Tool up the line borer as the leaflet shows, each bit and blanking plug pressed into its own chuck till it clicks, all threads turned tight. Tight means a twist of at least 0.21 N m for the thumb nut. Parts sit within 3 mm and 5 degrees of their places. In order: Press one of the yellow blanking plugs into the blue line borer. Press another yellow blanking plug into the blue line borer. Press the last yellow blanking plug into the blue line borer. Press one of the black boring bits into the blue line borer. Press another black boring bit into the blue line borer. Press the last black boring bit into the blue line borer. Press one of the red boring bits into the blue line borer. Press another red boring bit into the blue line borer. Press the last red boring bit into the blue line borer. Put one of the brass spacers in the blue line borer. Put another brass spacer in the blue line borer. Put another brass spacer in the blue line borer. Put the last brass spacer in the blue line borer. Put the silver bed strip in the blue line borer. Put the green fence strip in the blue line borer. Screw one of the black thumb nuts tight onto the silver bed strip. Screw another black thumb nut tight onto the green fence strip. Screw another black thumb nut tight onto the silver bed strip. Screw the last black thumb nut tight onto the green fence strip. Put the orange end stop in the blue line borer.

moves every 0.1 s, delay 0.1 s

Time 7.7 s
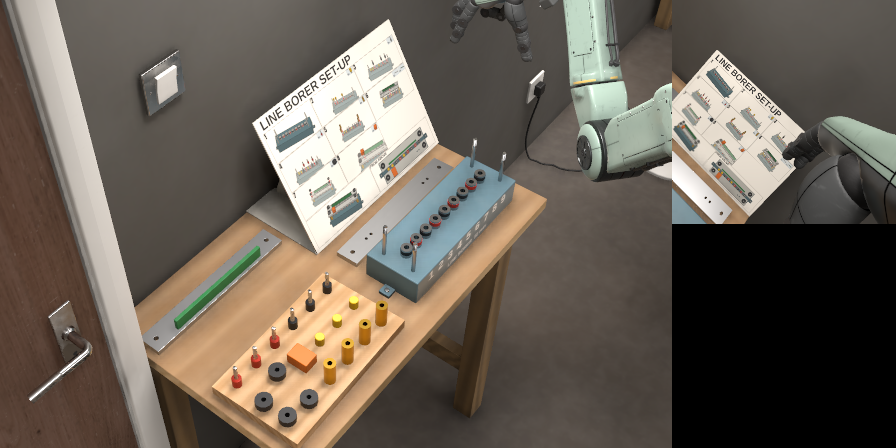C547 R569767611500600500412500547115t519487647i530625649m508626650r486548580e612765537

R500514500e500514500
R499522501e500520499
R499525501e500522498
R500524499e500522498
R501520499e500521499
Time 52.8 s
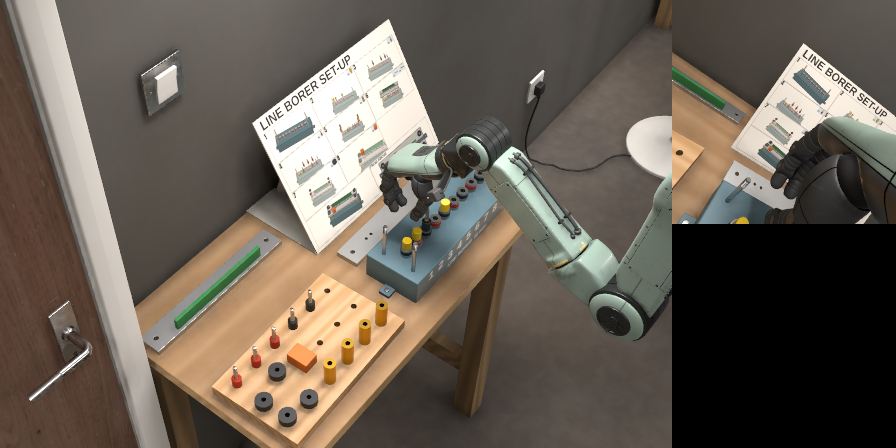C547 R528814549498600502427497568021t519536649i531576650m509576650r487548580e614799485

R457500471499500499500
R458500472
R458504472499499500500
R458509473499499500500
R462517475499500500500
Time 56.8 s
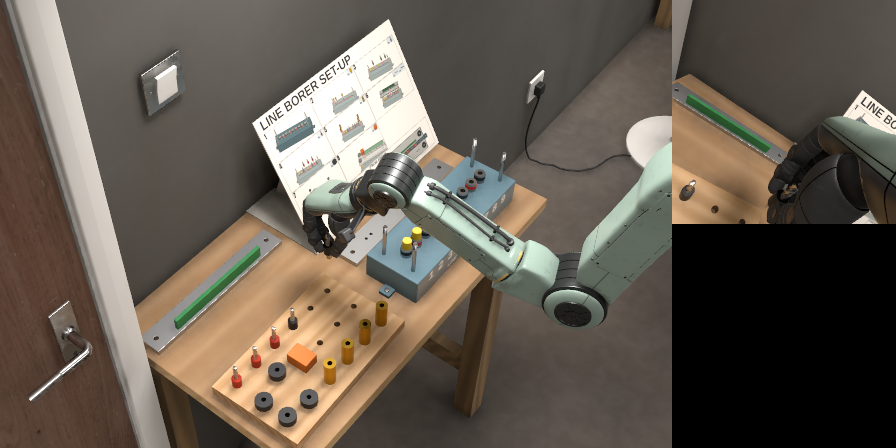C547 R497814530499600500426499568007t519542648i531569650m508568649r487552568e595795488

R542494535
R542498535
R542500535
R542500535
R542500536
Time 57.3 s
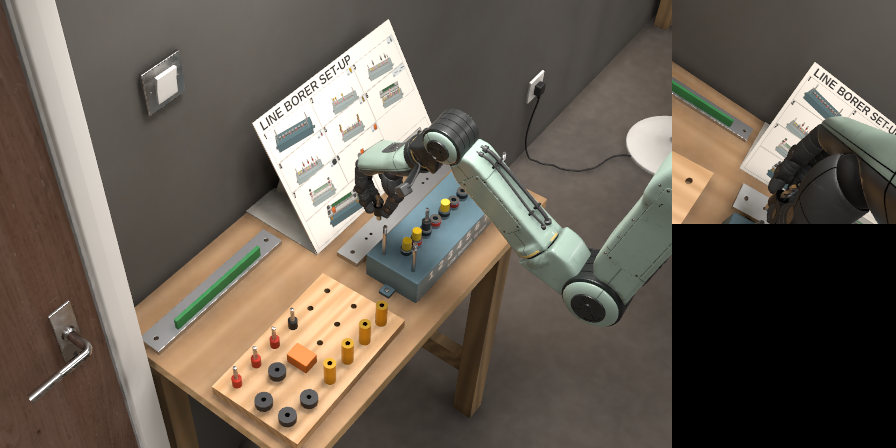C547 R520810549500600500426500567007t519542648i531569650m508568649r487552568e606797490

R542500536
R542500535
R542500535
R542501535
R540507534
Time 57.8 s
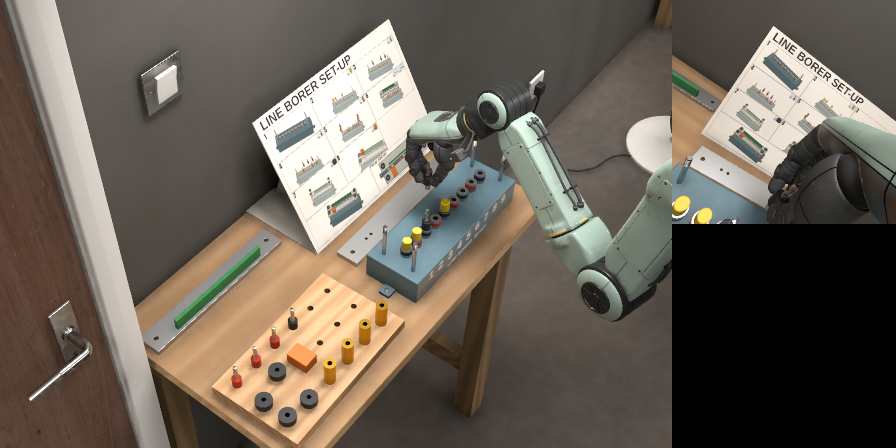C547 R543810569500600500426500567007t519542648i531569650m508568649r487552568e612798494

R536515530
R527525522
R516533513t501514496
R507529506
R502520501
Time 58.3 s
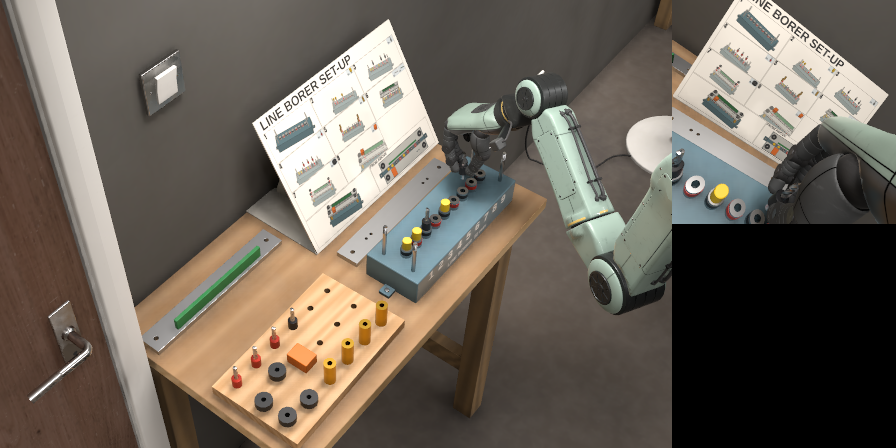C547 R560821584500600499426500567007t519542648i531569650m508568649r487552568e616798495

R500510499
hold
hold
hold
R500500499501500502500
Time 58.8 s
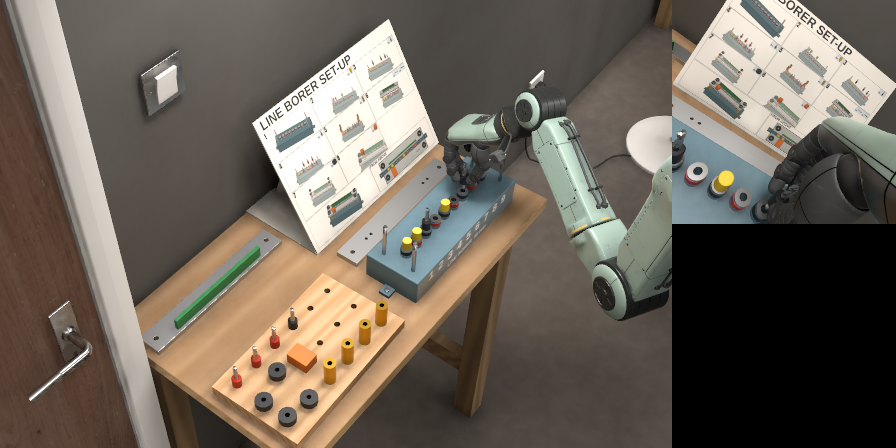C547 R560826584500600500426500568007t519542648i531569650m508568649r487552568e617798493

R501501499501500504500
R501503499
R500505499
R500506500
R500505500
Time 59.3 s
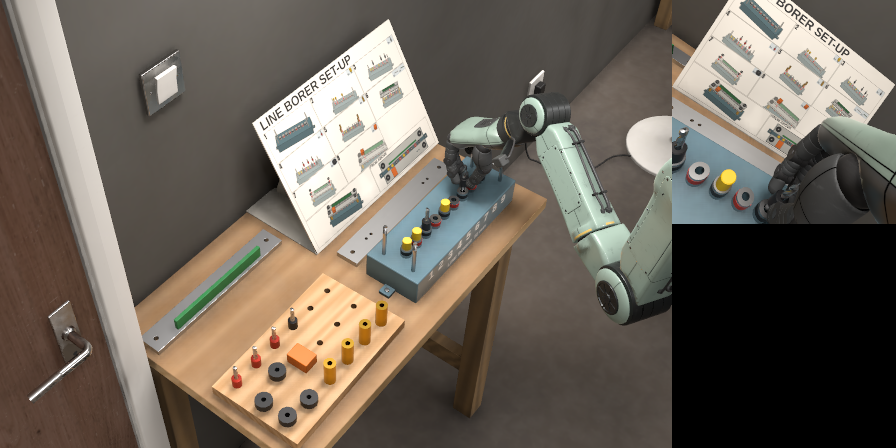C547 R561828584497600501426497568007t519542648i531569650m508568649r487552568e618799491

hold
hold
R500505500t501517494i498490496m500493497
R500510500t501523492i498487495m500491496
R500513500i498487495m500490496
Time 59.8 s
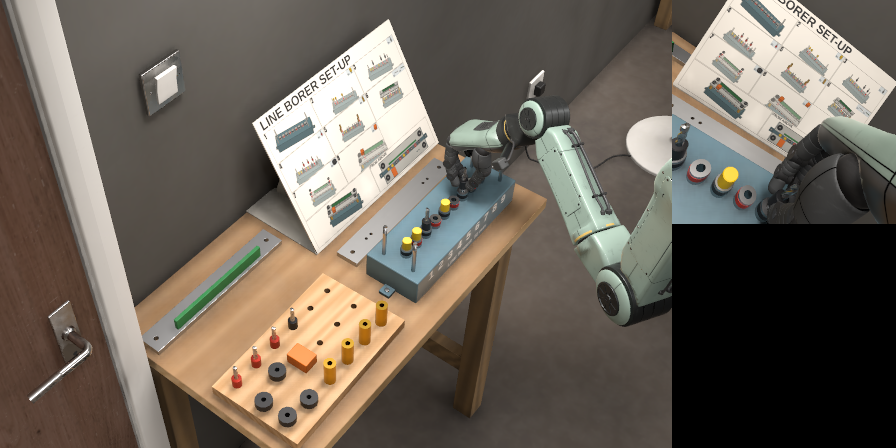C547 R560830584497600501426497568007t519542648i531569650m508568649r487552568e619799491

R500513500
R500513499t502523491m499490495
R500513499499500500500
R500510500t504524491
R500509500
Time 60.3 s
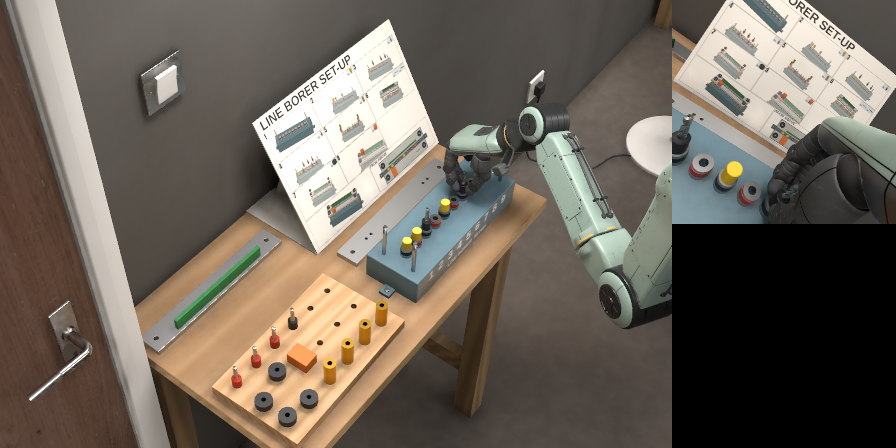C547 R561832584496600501426496568006t518542648i531567650m508568649r487552568e619799490

R500505500
R500501500
R499499500
R499497500
hold
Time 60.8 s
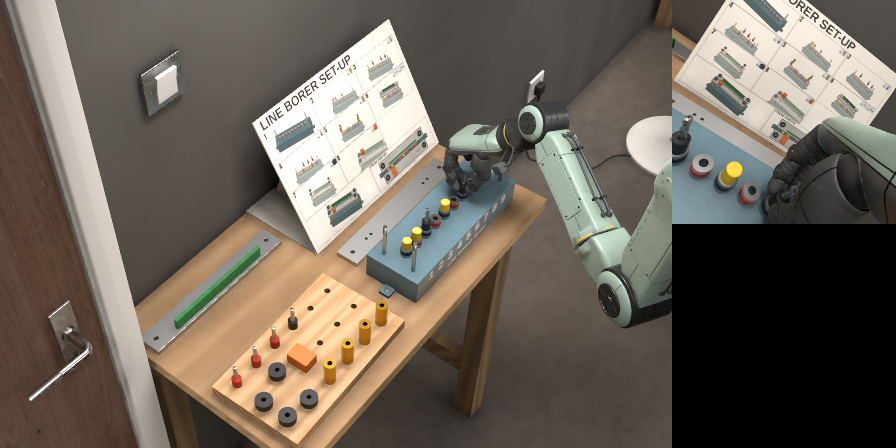C547 R561832584496600501426497568006t518542648i532568650m508568649r487552568e619799490

hold
R500498500t503518494i497491497m500492497
R500499500t501506498i499497499m500497499
Rt500499500i501500500m500501500
Ri501500500
Ri500501500
Rt500500499m500501500
Rt500498500i499503500m500503500
Rt501495500i500508499m500506500r500498503
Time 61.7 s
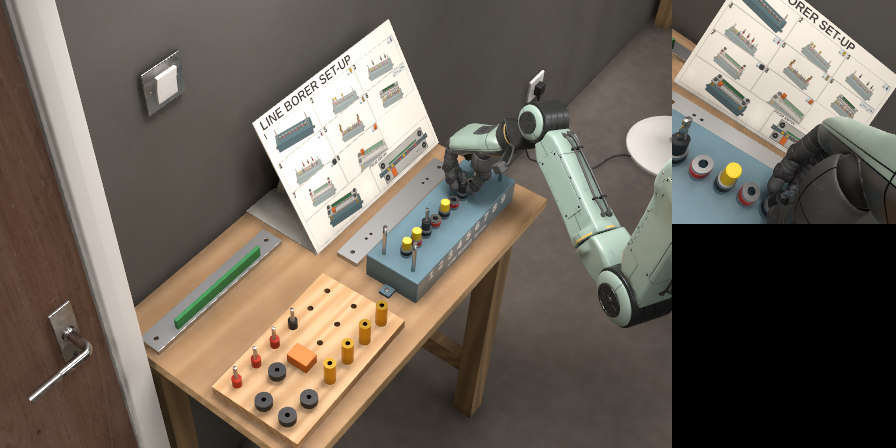C547 R560832584496600501426497568011t518540648i532570650m508570650r487552568e619799490

Ri499508499m500506500r500499506
Rt501498500i499504500r500499506
R500498500m500501500r500499507
R500489500r500498505
R500477500t500500501i500499500r500498504
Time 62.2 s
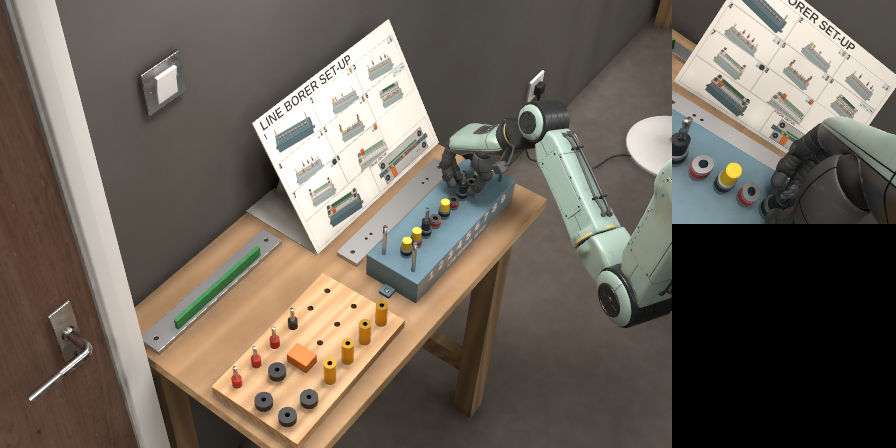C547 R560831584496600501426497568022t519536648i531577650m508577650r487550575e619799490

R499467499r500499502
R496463497
R487474489r500500501
R477487480
R467495471500499499500
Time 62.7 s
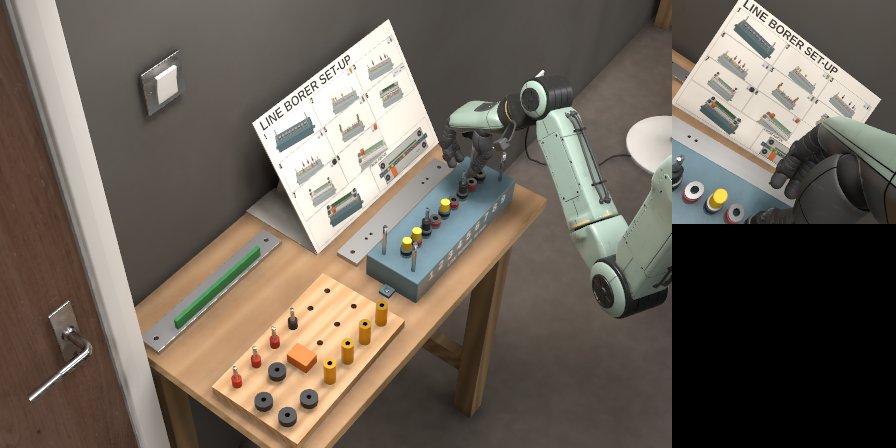C547 R558816582496600501426497568021t519536649i531576650m508576649r487548579e617798494

R461498466500498499500
R459500464
R459501464499499500500
R459500464499498500500
R459500465
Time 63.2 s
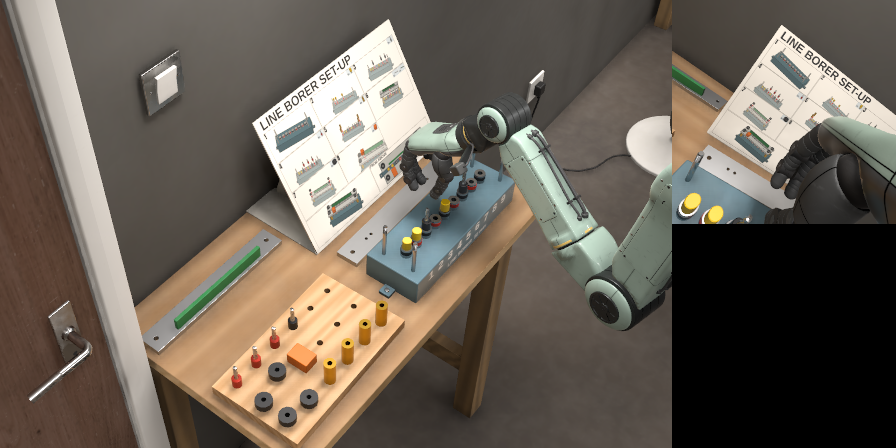C547 R537815563498600501425498566021t519536649i531576650m508576649r487548580e614799489

R459500465500499500500
R460500464500499500500
R460500464499498500500
R459500464
R459500464500498500500
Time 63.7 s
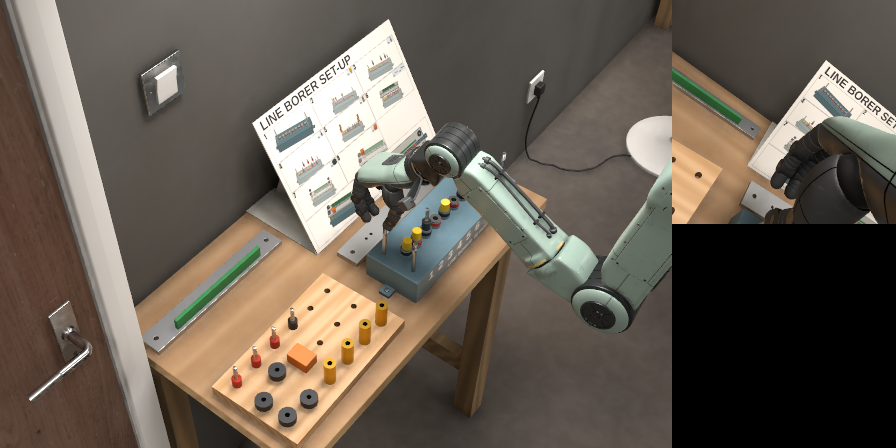C547 R515815543499600501424499565021t519536649i531576650m508576649r487548580e607798488

R459500464
R459502465499498500500
R460505465
R462514467500498500500
R465524470
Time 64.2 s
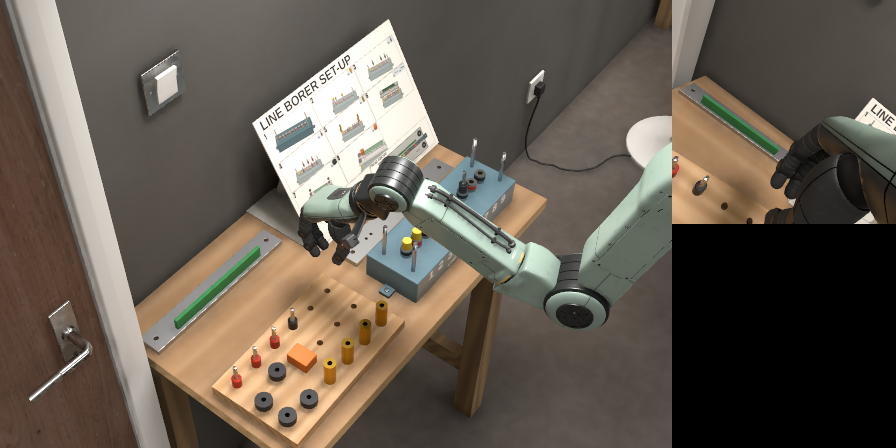C547 R493816522500600500422500562021t519536649i531576650m508576649r487548580e594795486

R472535475
R480543482
R489545490
R495543496
R499532499
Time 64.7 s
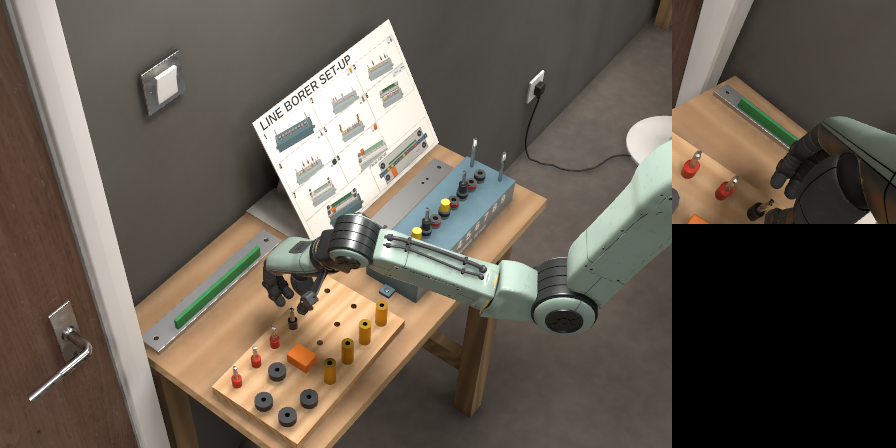C547 R479835510501600501421501561021t519536649i531576650m508576649r487548580e589793483

R501520501
R502510501
hold
hold
R500500501
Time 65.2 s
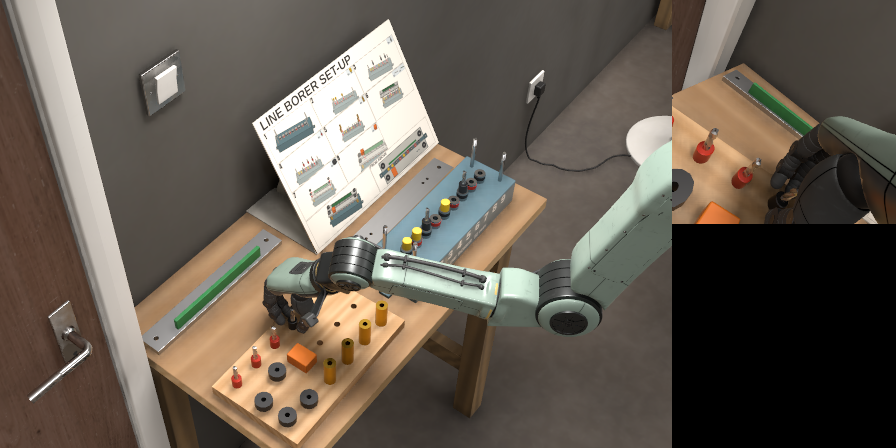C547 R479846509500600501421500561021t519536649i531576650m508576649r487548580e590794482

Rt500503500i500498500m500499500
R500501501499500500500t500506500i500495500m500496500
R501501501t500506500i500495500
R501501501t500506500i500495500m500496500
Rt500501499i500495500m500496500
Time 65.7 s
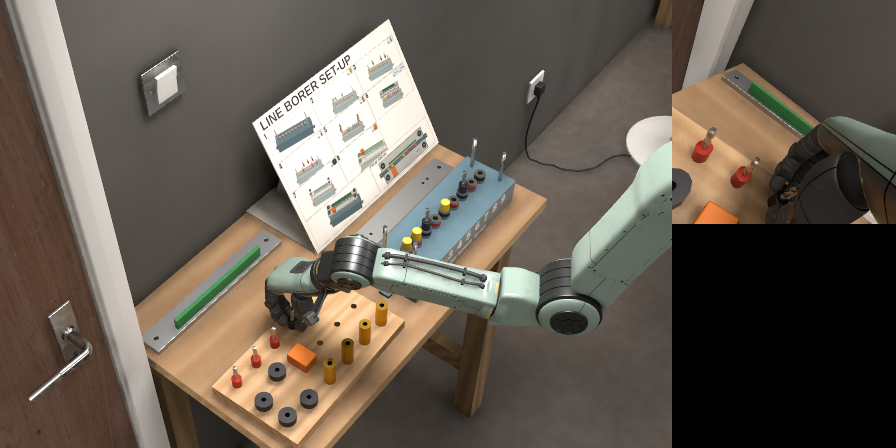C547 R479846510500600500421500561013t519541649i531572650m508573650r487548580e590794483

Rt500500499i500500499m500496500
Ri500500499m500495500
Rt501507498i499497499m500500499
Rt501512497i499493499m500499498r500500497
Rt501514497m500498498r500500496
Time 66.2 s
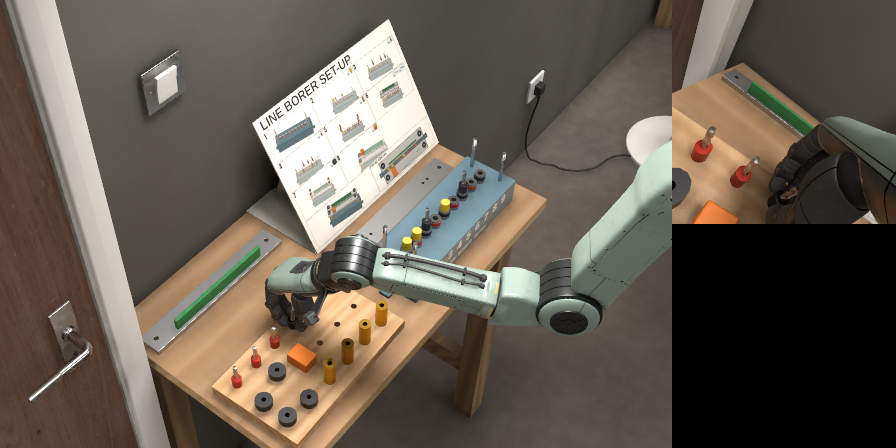C547 R479846510500600500421500561010t519541648i531570650m508570650r487548580e590794483

Rt501512497i499493498m500496498
R500499500r500500496
R500498500t501510497
R500496500r500500497
R500494500r500501497
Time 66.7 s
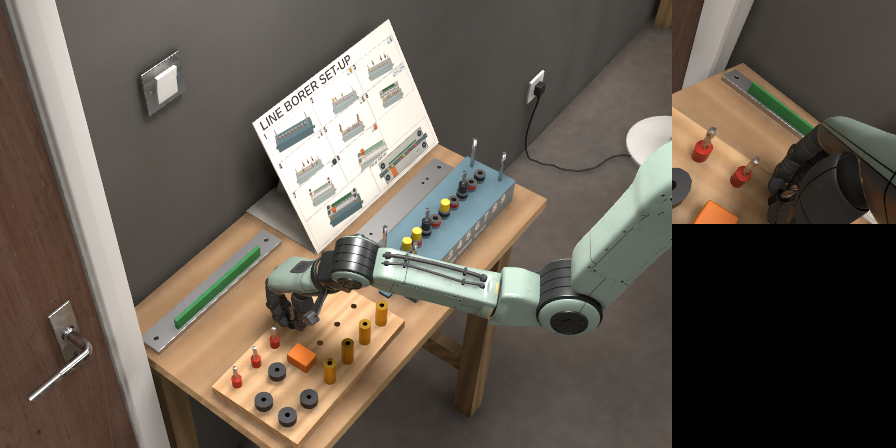C547 R479846510500600500421500561008t519543649i532570650m508570649r487548573e590794483

R500493500
R500491500t502510497r500501497
R500484500500499500500t502511497i498493498r500501497
R500476501t502512496i498492497m500495498
R503465503t502514496i498491497m500494498r500501498
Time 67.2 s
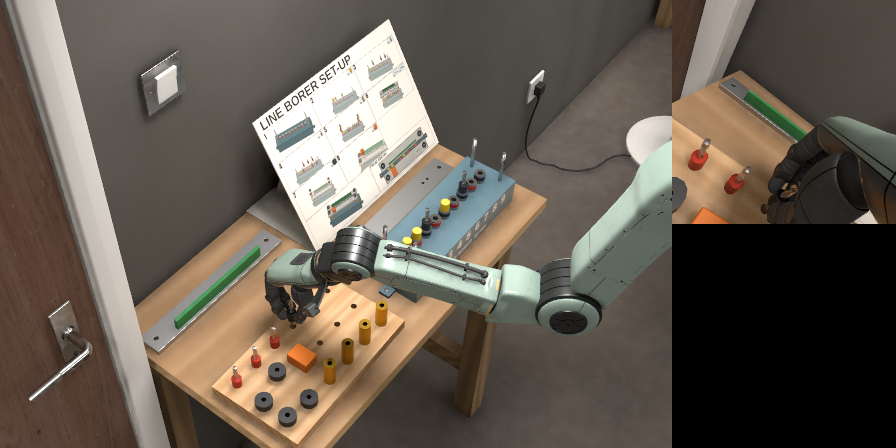C547 R479839510500600500421500561008t519543649i531570650m508570649r487550569e590794483

R507455506t502515495r499502499
R514453513i498491497
R520457519
R527466525
R533475531
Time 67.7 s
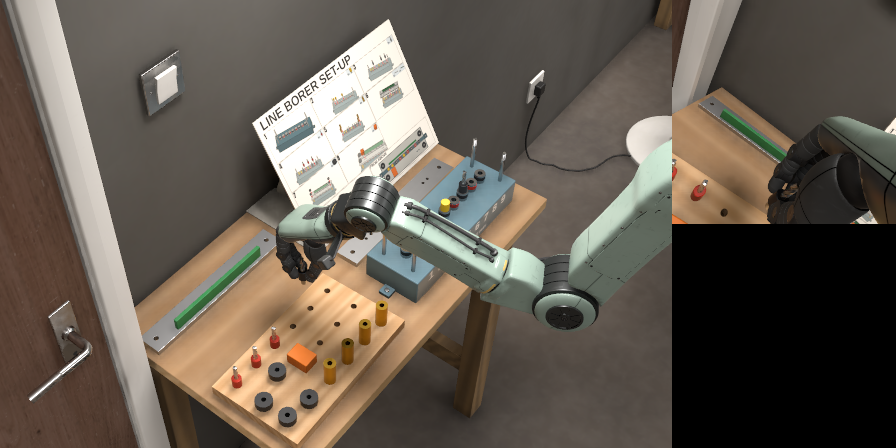C547 R486816517499600500420499561007t519543648i531570650m508570650r486552567e590794485

R536485534
R538492536
R539497536
R539499536
R539501536
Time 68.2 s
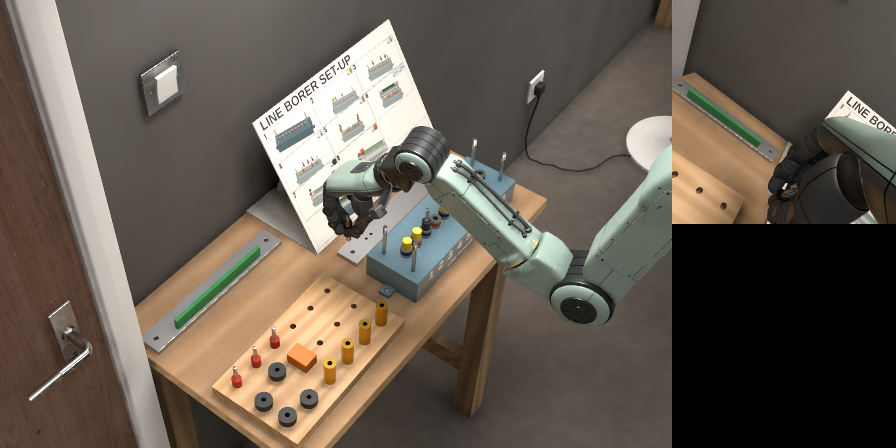C547 R506810536500600500420500561007t519543648i531570650m508570650r486552567e599796489

R539500536
R538500535
R538500535
R538500536
R538500536t503514496i498490496
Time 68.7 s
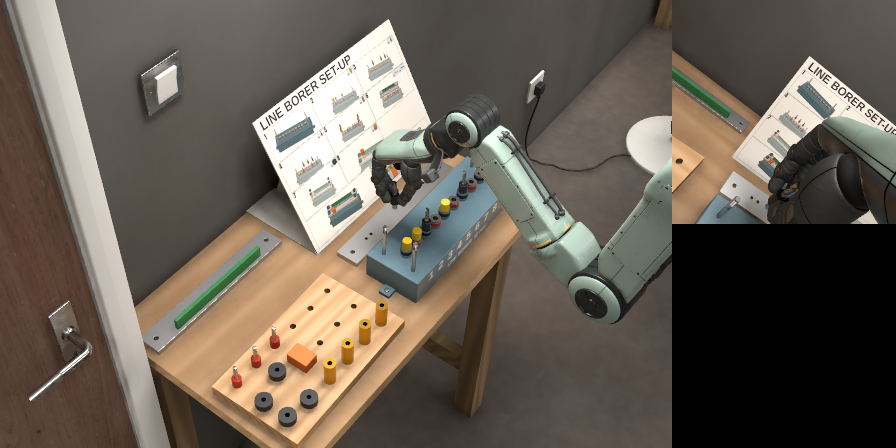C547 R527810556499600500420500560007t519543648i531570650m508570650r486552567e608798492

R538500535
R538500535
R538500535
R539500536
R539500536
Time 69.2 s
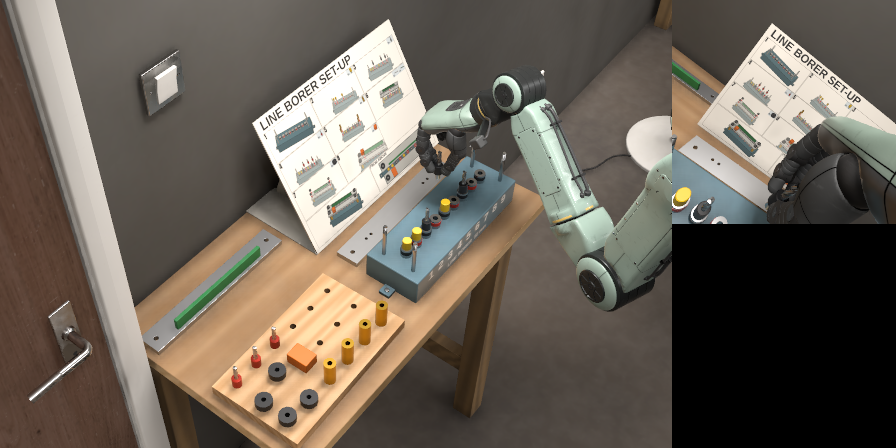C547 R548810576499600500420500560007t519543649i532569650m508570649r486552567e612797498

R538501535
R535508533
R532516530
R523526521
R513532512
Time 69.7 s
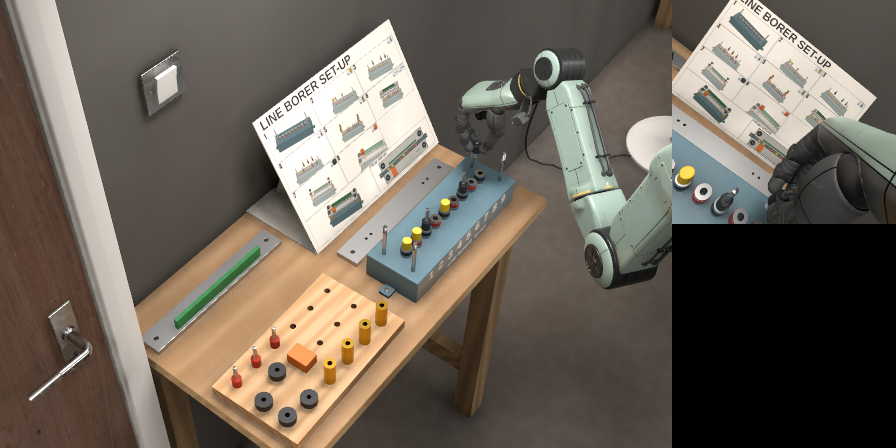C547 R568815595500600499420500561007t519543649i532569650m508570649r486552567e615795506

R505527504
R501518500
R499509499
hold
hold
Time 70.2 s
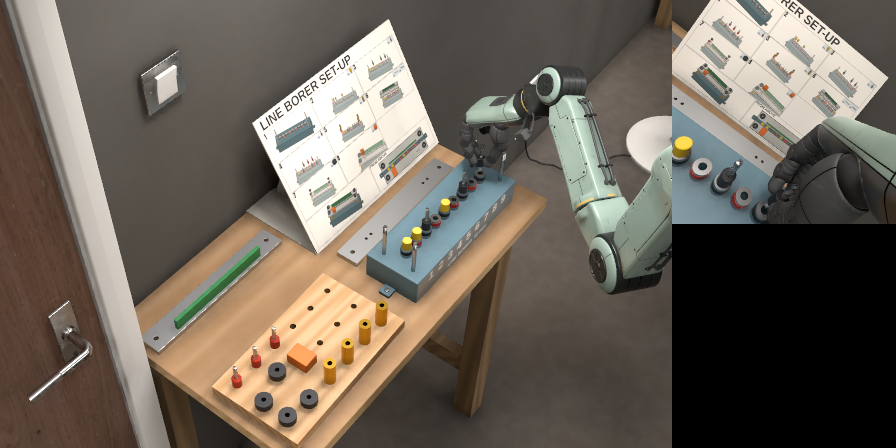C547 R570826597500600500420500561007t519543649i532569650m509570649r486552567e617796504

hold
R501500499501500501500
hold
R502500498501501502500
R502501498
R501503499501500501500
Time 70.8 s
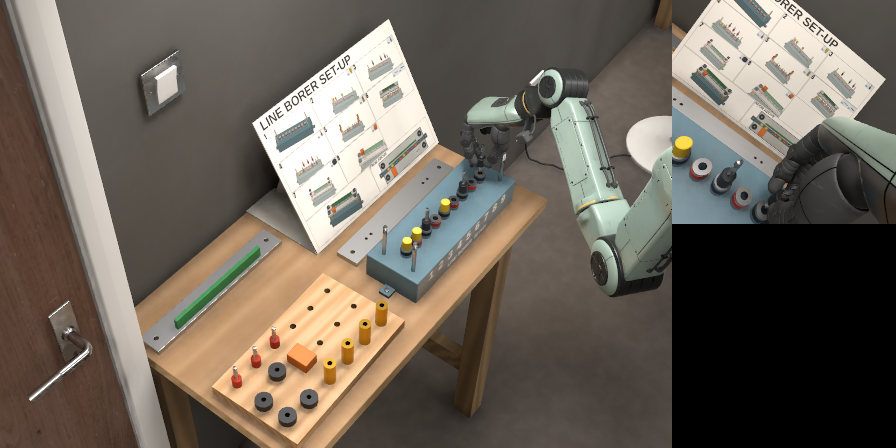C547 R570826597498600501421498561007t519543649i532569650m509570649r486552567e618797502

R500504500
R500505500
R500505500
hold
R500501500
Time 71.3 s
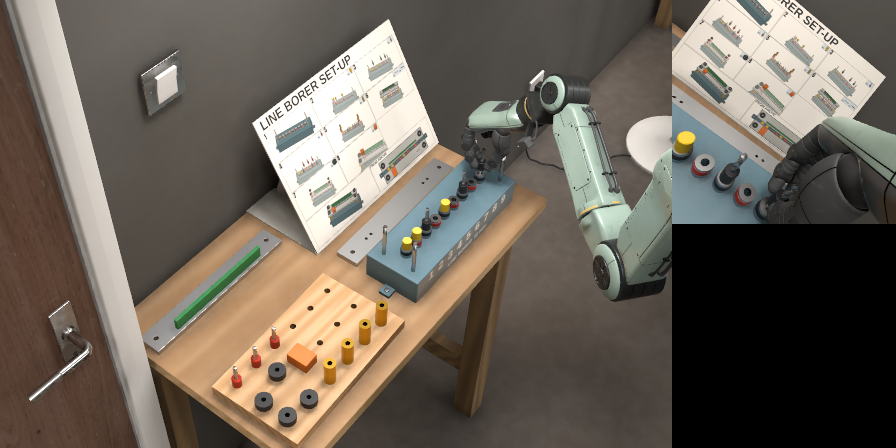C547 R571828597497600502421497561007t519543649i532569650m509570649r486552567e618797501

hold
hold
R499505500t503517495i497489496m499493497
R499510500t504523492i497486495m499490496
R500513499t504524491i497485494m499490495
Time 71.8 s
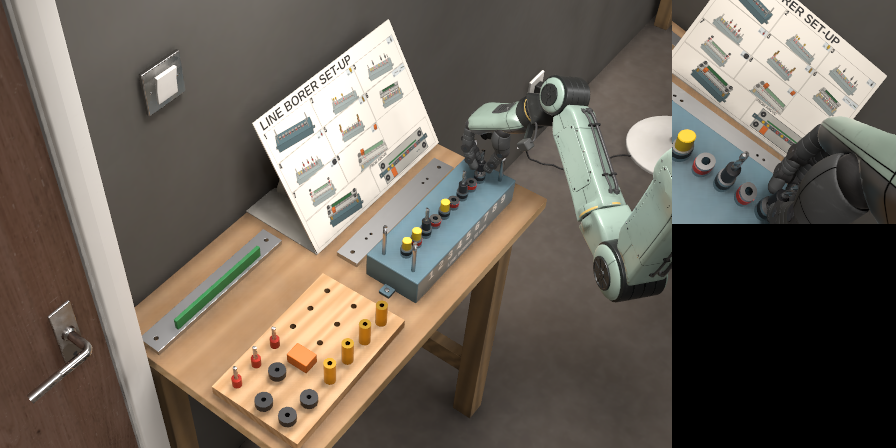C547 R570830597497600502421497561007t519543649i531569650m508569649r486552567e618797501

R500512500
R500513500
R500514500
hold
R500508500t503526490i496489496
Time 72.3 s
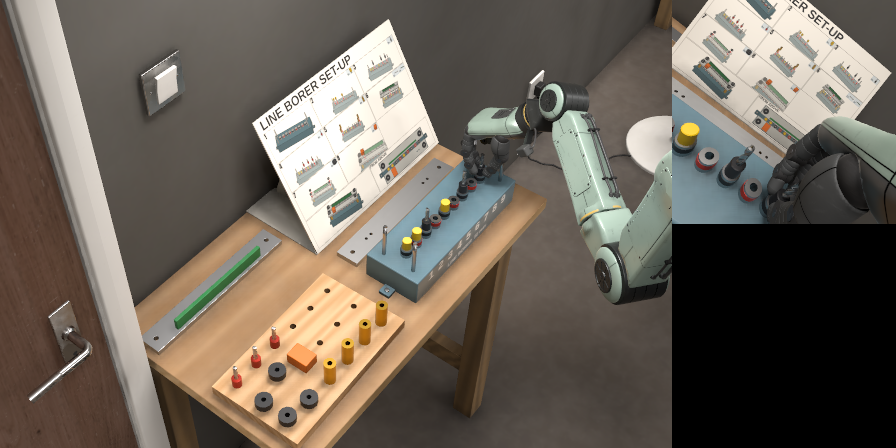C547 R570832597497600503421496561006t520543649i532567649m508568648r486552567e619797500

R500505500
R500501500
R500499500
R500497500
hold
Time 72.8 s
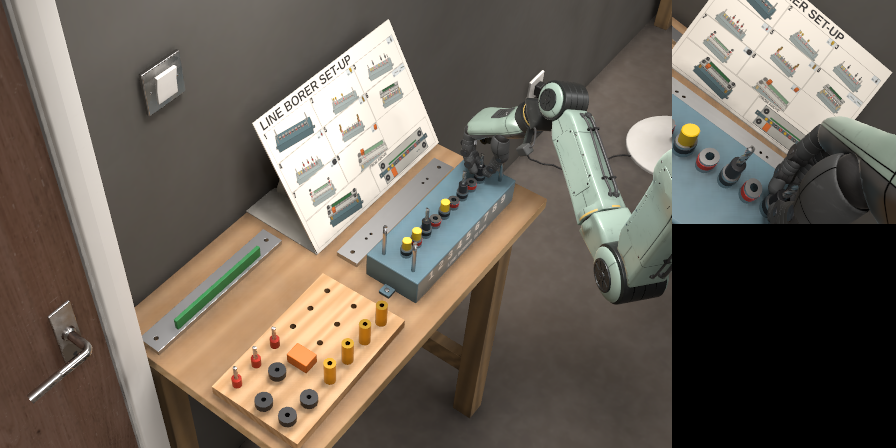C547 R570832596497600502421497561006t519543648i531568650m508569649r486552567e619797500

hold
R500498501t502519493i498490496m500492496
Rt501506498i499496499m500497499
R500499500t500499500i500501500m500501500
hold
Ri500501500m500501500
Rt500500499i500501500m500501500
Rt500498500i500503500m500503500
Rt500494500i499506500m500507500r500498503
Ri499506499m500507500r501497507
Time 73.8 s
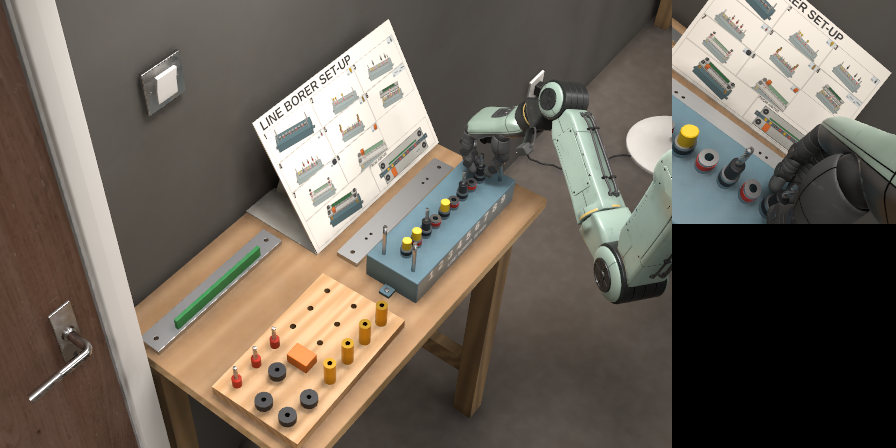C547 R570832596497600502421497561012t519540648i531572650m508572649r486552567e619797500

Rt501497500i500503500m500507500r501497508
R500498500r500499507
R500488500r500500505
R500477499i500499500m500498501
R496467497m500497501r500500502
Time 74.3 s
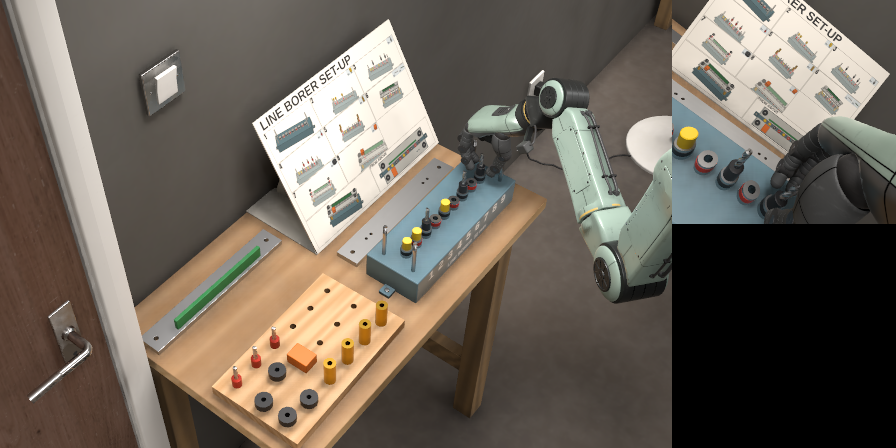C547 R570829596497600502421497561024t520536649i531577650m508581649r486549578e618797500

R491463491m500496500
R480473480
R470487470499500499500
R464496464
R461499462
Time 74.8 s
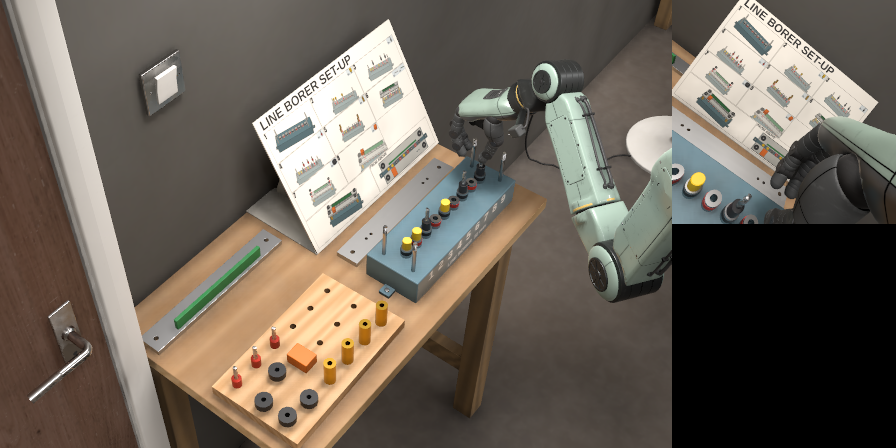C547 R562815588498600502421497561022t520536649i531576650m508577650r486549579e616797500

R461501461
R462500461
R462500461
R462500462
R462501462
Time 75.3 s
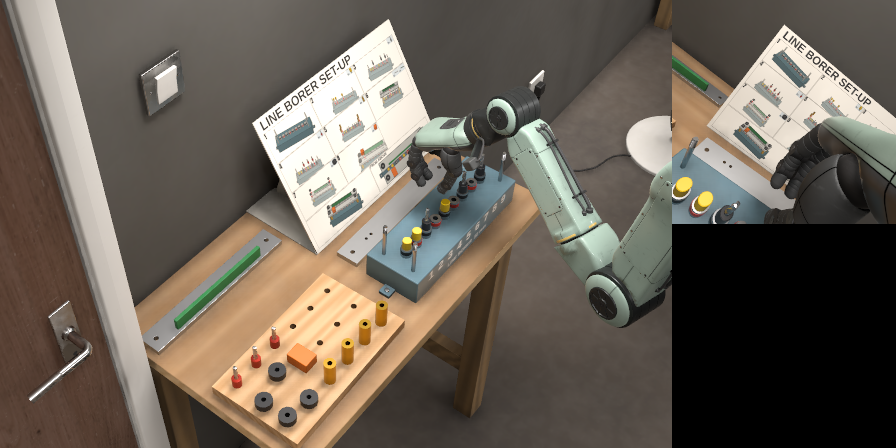C547 R541814566499600502421498561022t520536649i531576650m508577650r486549579e615799490

R461500462499500500500
R461499462
R462500461
R462500461
R462500462
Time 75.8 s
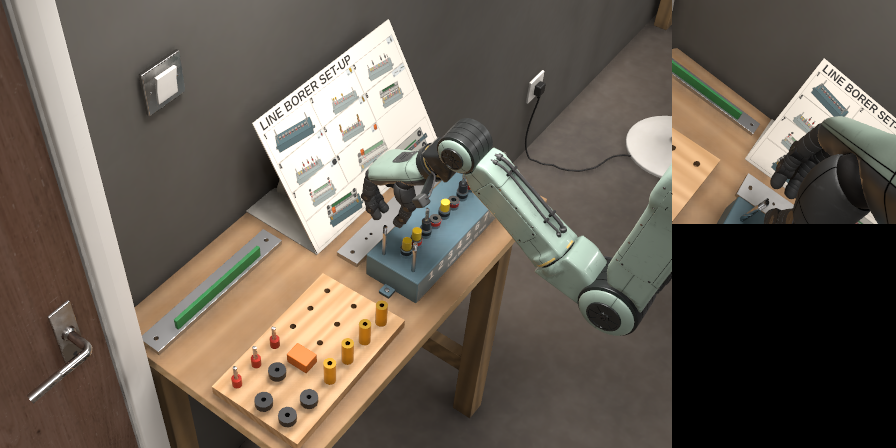C547 R520815544499600502421498562022t520536649i531576650m508577650r486549579e610799487

R462500462
R462500461499499500500
R461500462
R461500462
R462499461
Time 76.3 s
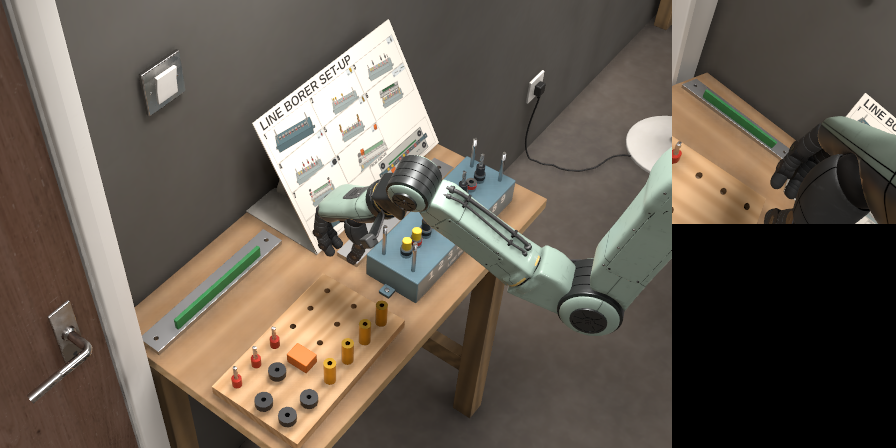C547 R499815522500600501421499561022t520536649i531576650m508577650r486549579e599797485

R462499461
R462500462499500500500
R462500462
R461502462
R462505462
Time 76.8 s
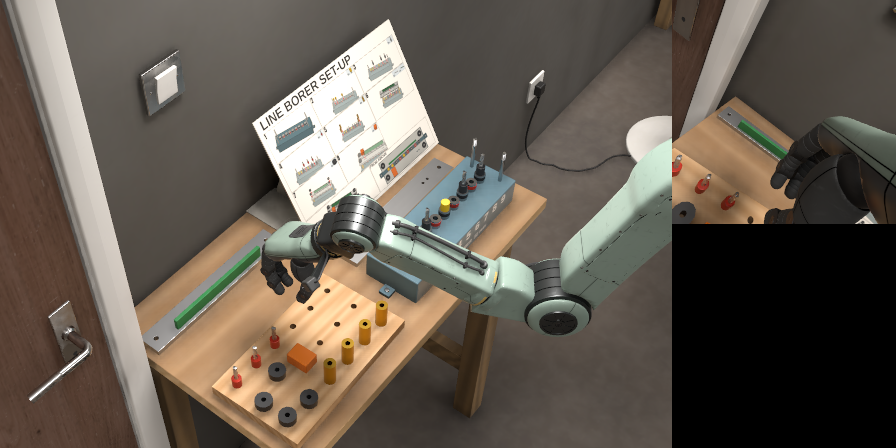C547 R478815500501600501421500562022t520536649i531576650m508577650r486549579e583791480

R465514464
R468523467
R474535474
R481543482
R489546489499500501500
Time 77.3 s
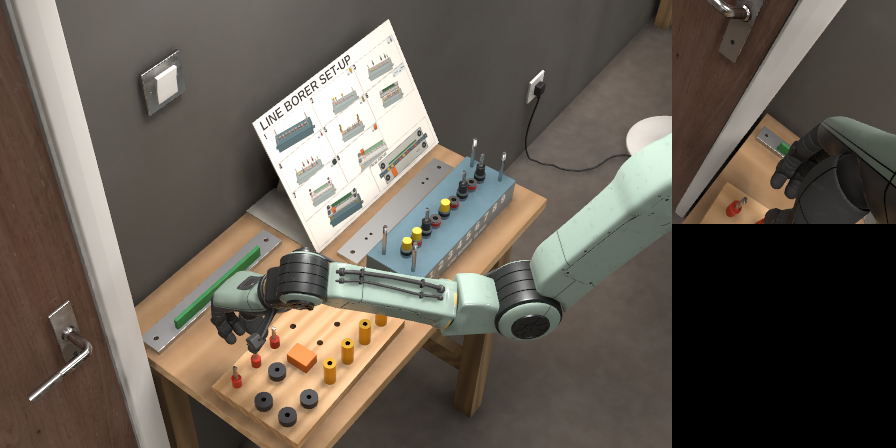C547 R459825481501600501421500561022t520536649i531576650m508577650r486549579e570784473

R495543495
R499532499
R501520501
R501510501
hold
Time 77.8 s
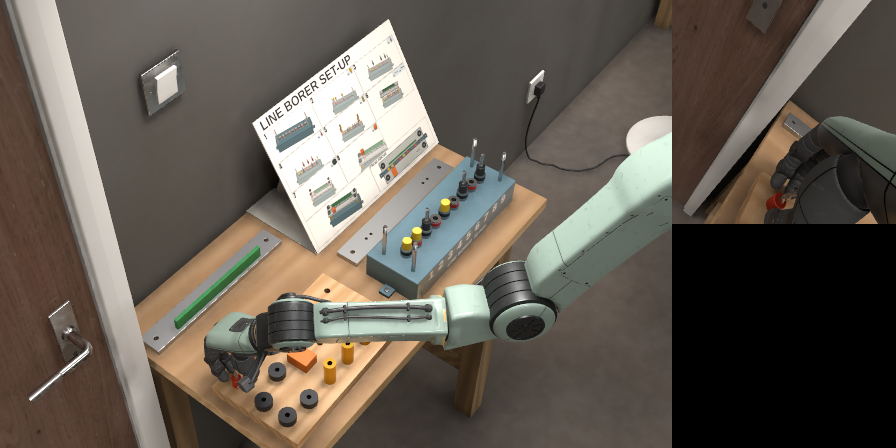C547 R456845477501600500421500561022t520536649i531576650m508577650r486549579e568783472

hold
R500501502t500501500i500498500m500499500
R500502503t500504500i500495500m500496500
Rt500504500i500494500m500496500
Rt500504500i500494500m500495500
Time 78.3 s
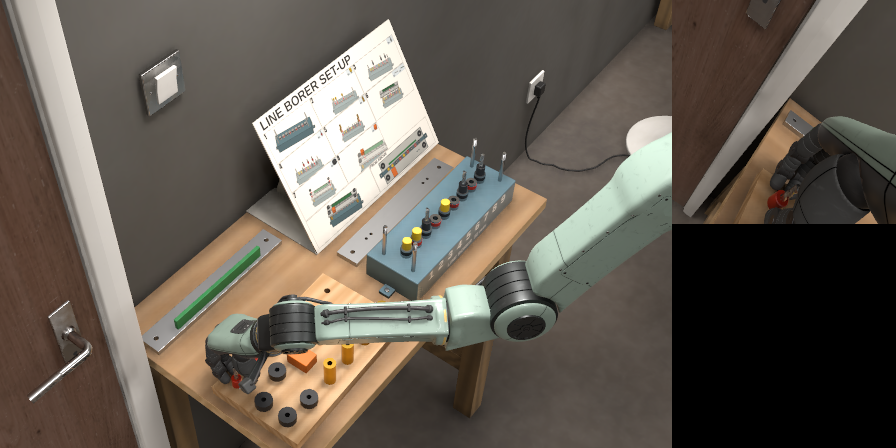C547 R456846478500600500421500561019t520537649i531574650m508575650r486549579e568783472

Rt500504500i500494500m500495500
Rt500499500i500499499m500495500
Rm500495500
Rm500495500
Rt500506499i499496500m500500499
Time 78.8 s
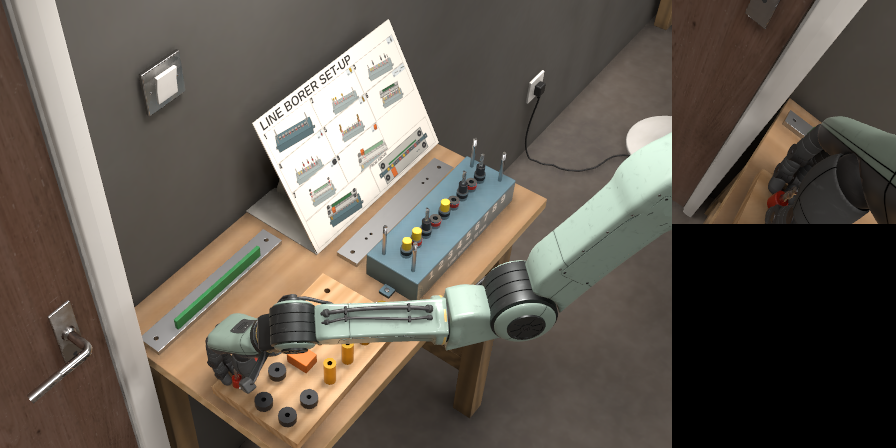C547 R456846478500600500421500561011t520538649i531570650m508568650r486549579e568783472

Rt500512497i499494499m500499498r500500497
R500499499m500498498
R500497500t501511497i499494498m500496498r500500496
R500496500r500500497
R500495500r500500497
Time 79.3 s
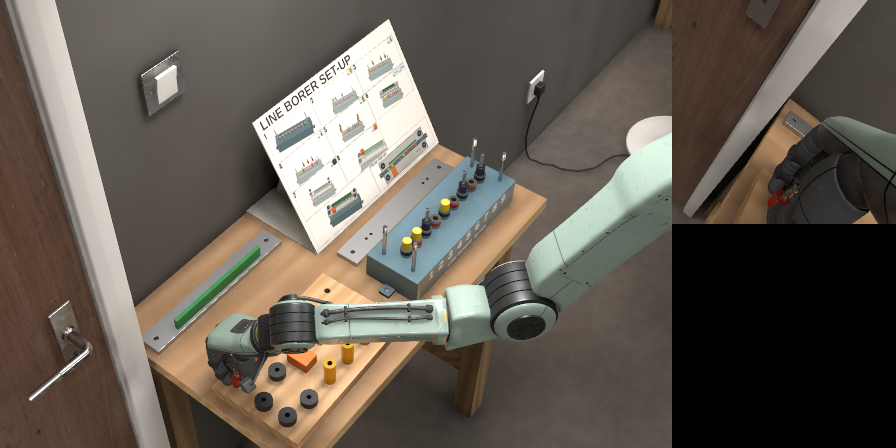C547 R456846478500600500421500561008t519541648i531569650m508568649r486549576e568783472

R500493500r500500497
R500491500t502510497r500501497
R501484500t502511497i498493498r500501497
R501475501t502512496i498492497m500495497r500501497
R503463504t501510497i499493497m500496498r500501497
